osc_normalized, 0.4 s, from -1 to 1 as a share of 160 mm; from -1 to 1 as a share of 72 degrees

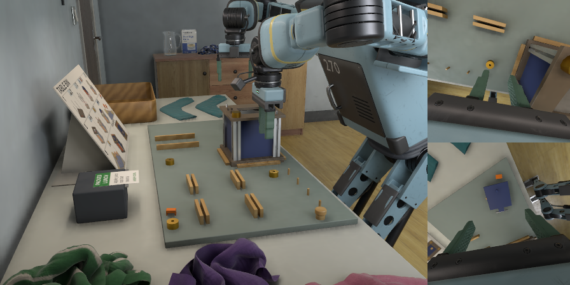R 356 -312 196, 1 1 -100, -96 29 0, 98. L 386 149 133, 0 -1 -100, 0 -100 1, 38. Base. Camera 705 1114 449, -17 -93 -32, -98 19 -2

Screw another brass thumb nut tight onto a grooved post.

[0.000, 0.000, 0.000, 0.000, 0.000, 0.000, -0.78, -0.090, 0.117, -0.302, 0.000, 0.000, 0.000, 0.31, 0.000, 0.000, 0.000]
